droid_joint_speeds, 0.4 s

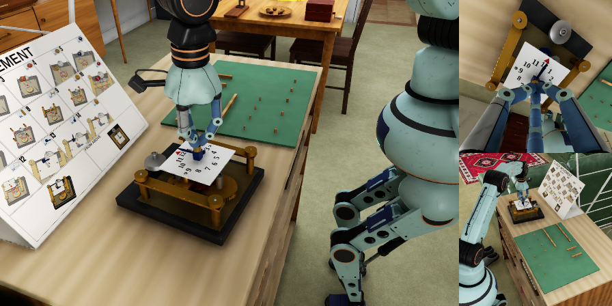R joints -46 44 61 -7 69 144, 437 447 142, 1 0 -100, -10 -99 0, 0, tips 0 -6 147, 6 4 147, -7 4 147. Torso joints 268. Base. Camera 219 912 500, 25 -75 -61, -95 -31 -1

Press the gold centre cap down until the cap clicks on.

[-0.01, -0.07, 0.00, 0.00, 0.07, 0.00, 1.00, 0.000, 0.000, 0.000, 0.000, 0.000, 0.000, 0.000, 0.000, 0.000, 0.000, 0.000, 0.000, 0.000]
